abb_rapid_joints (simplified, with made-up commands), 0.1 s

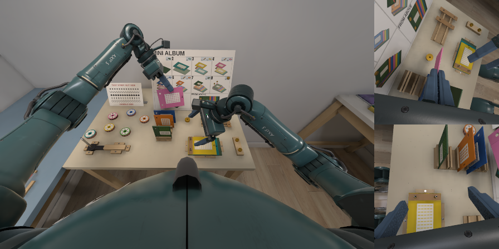R joints 40 29 -44 122 -121 88 -40, 403 -30 914, 19 51 -84, 93 18 32, 108. L joints 73 20 -51 63 -89 97 -38, 562 70 991, -13 -53 -84, -96 -14 24, 1. Torso joints 371. Base. Head 0 50. Camera 106 0 1294, 64 0 -76, 0 -100 0
T_ROB_R: MoveAbsJ [39.8,29.1,-44.4,121.7,-120.6,88.2,-39.7], v10, fine, tool0;
T_ROB_R: g_MoveTo 107.6;
T_ROB_L: MoveAbsJ [73.1,19.8,-51.1,63.1,-89.2,97.0,-37.9], v10, fine, tool0;
T_ROB_L: g_MoveTo 0.9;
Set_torso [370.7];
Set_base [0.0,0.0,0.0];
Set_head [0.0,49.9];

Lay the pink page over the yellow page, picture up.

T_ROB_R: MoveAbsJ [40.5,30.6,-43.2,124.4,-120.5,85.1,-45.0], v150, fine, tool0;
T_ROB_L: MoveAbsJ [71.3,18.6,-50.1,64.2,-86.0,97.3,-28.1], v150, fine, tool0;
T_ROB_L: g_MoveTo 0.0;
Set_head [0.1,49.9];
